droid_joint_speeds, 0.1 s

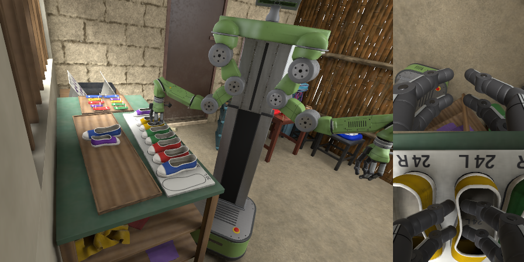R joints 84 -37 64 78 135 124 1, 110 -535 826, -2 -10 -99, 62 78 -9, 6, tips 19 -11 146, 18 11 146, -18 10 146, -18 -10 146. L joints 72 -23 80 59 113 156 -123, 199 563 930, 0 0 -100, 96 27 0, 12, tips 18 15 147, 18 -14 147, -18 -14 147, -18 14 147. Torso joints 710. Base. Camera 1200 86 1420, -85 -27 -44, -36 92 13

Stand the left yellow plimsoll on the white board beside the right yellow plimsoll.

[-0.01, -0.01, 0.01, 0.00, -0.01, 0.01, 0.00, 0.93, 0.000, 0.000, 0.000, 0.000, 0.000, 0.000, 0.000, 0.014, -0.002, 0.000, 0.000, 0.000, 0.00, 0.00, 0.00, 0.00, 0.00, 0.00, 0.00, 0.90, 0.000, 0.000, 0.000, 0.000, 0.000, 0.000, 0.000, 0.000, 0.000, 0.000, 0.000, 0.000, 0.000, 0.000, 0.000, 0.00]
